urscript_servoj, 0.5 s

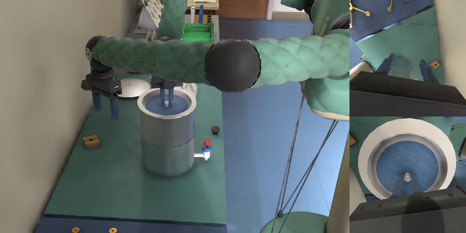R joints 107 19 -118 109 -82 64 161, 669 59 264, 0 -1 -100, -97 -24 0, 17. L joints 107 44 -115 94 101 -76 -79, 845 272 343, 0 0 -100, 82 -58 0, 67. Torso joints 732. Base. Camera 551 1469 1058, 5 -85 -52, -100 -6 0
servoj([1.8650, 0.3288, -2.0677, 1.9064, -1.4302, 1.1150, 2.8061]) # right
rq_move(216) # right
servoj([1.8746, 0.7696, -2.0100, 1.6455, 1.7669, -1.3311, -1.3817]) # left
rq_move(101) # left
set_torso([0.732])
set_base([0.000, 0.000, 0.0000])

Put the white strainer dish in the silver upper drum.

servoj([1.8545, 0.3280, -2.0694, 1.9006, -1.4382, 1.1071, 2.7968]) # right
rq_move(255) # right
servoj([1.8734, 0.7690, -2.0100, 1.6433, 1.7674, -1.3310, -1.3833]) # left
